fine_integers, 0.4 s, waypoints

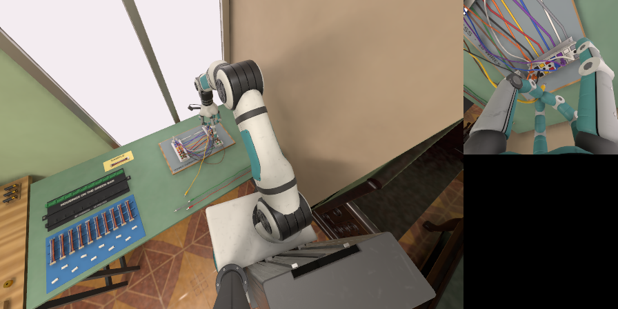R 664 88 115, -9 -2 -100, 30 -95 -1, 1, tips 0 -8 132, 89 -29 146, 5 5 131, -7 7 134, -89 -29 145. Base. Camera 9 168 832, 50 -16 -85, -29 -96 0
66436,8777,11546,30921,4833,-1482,114,0,-814,13242,8861,-2861,14555,533,517,13109,-702,732,13414,-8941,-2932,14542,0,0,0

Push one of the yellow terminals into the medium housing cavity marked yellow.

66518,9765,7390,30719,4790,-2212,0,0,-268,12798,8897,-2882,14505,134,217,12808,-102,132,12814,-8974,-2939,14498,-15,-3,0
